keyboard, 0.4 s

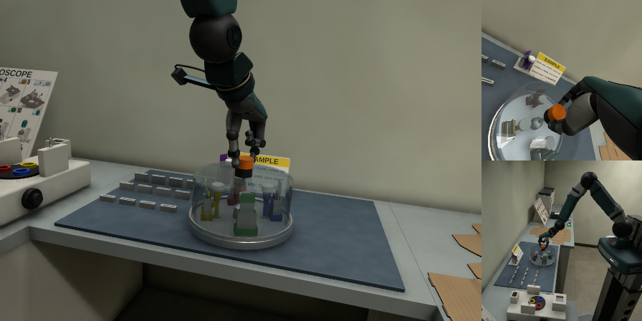R 19 166 636, 0 100 0, 62 0 78, 22, tips 15 22 125, 15 73 125, 6 44 70. Base. Camera 313, 2 26 97, 100 -7 0

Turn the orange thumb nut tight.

> x14 thumb -16 12 1 index 15 -10 1
